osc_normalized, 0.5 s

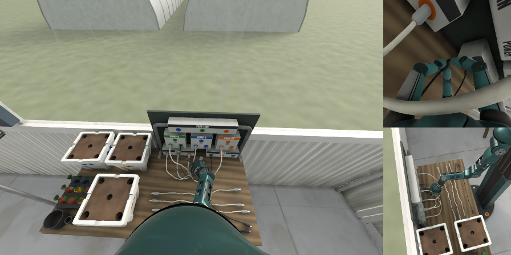R 558 -122 827, 74 -30 -61, -4 -92 40, 14, tips 0 -11 154, 16 9 152, -13 8 152. Base. Camera 108 -8 1694, 67 -7 -74, -10 -100 0

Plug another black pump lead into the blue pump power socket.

[-0.003, 0.001, 0.657, 0.000, 0.000, 0.000, 1.00, 0.000, 0.000, 0.000, 0.000, 0.000, 0.000, 0.000, 0.000, 0.000, 0.000, 0.000, 0.000]
